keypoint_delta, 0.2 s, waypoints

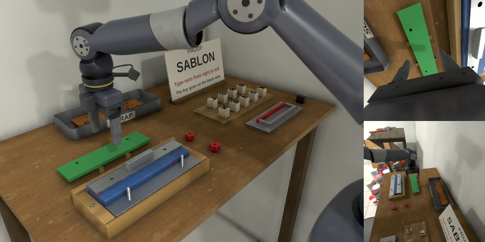R -187 377 648, 0 100 0, 72 0 -69, 78. Base. Camera 455, 0 47 88, 100 1 0

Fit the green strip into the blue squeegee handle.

R499500501498500502505499496 B500500500
